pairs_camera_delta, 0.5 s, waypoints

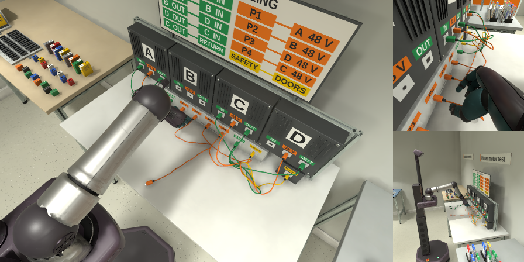R -49 -64 1079, 34 9 93, 77 54 -34, 14, tips 14 26 124, 15 68 125, 7 42 71, -10 41 64, -22 40 58. Base. Camera 1760, 3 -56 -83

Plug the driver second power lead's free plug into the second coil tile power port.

position x=-52 y=+92 z=-66 rotation rx=+0.8 ry=-19.2 rz=-28.5 thumb thumb_x=+0 thumb_y=+0 thumb_z=+0 index index_x=+0 index_y=-1 index_z=+0 middle middle_x=-1 middle_y=+1 middle_z=+3 ring ring_x=+0 ring_y=-1 ring_z=+3 little little_x=+0 little_y=+0 little_z=+1
